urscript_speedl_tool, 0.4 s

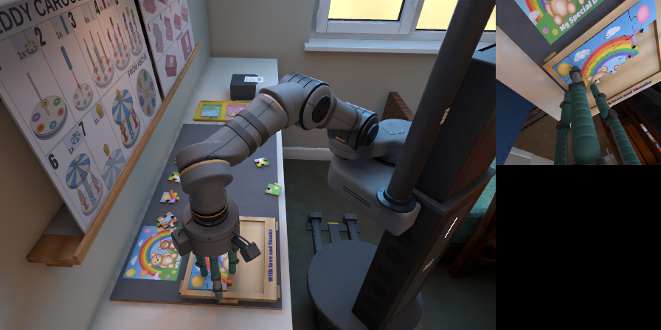R -59 597 380, 2 100 1, -8 -1 100, 54. Base. Camera 633, 0 61 79, 100 -1 0

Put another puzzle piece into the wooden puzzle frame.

speedl(in_tool([-0.001, 0.003, -0.012, 0.00, 0.00, 0.00]), a=5)
rq_move(117)
set_base([0.000, 0.000, 0.000])
